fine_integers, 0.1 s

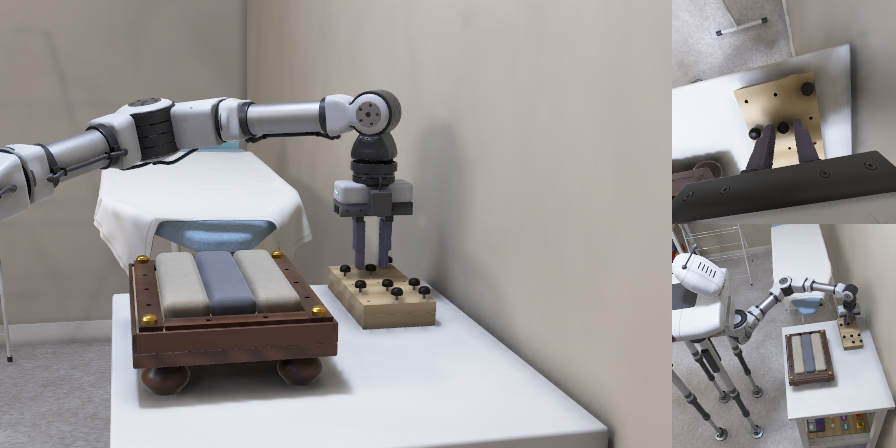R 830 60 58, 1 0 -100, 100 0 1, 26. Base. Camera 464 -1185 384, 24 95 -20, 97 -24 2
83043,6043,5798,22175,22172,25,2598,0,0,0

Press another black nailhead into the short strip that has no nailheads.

83049,6126,5690,22175,22178,17,0,-2,0,0
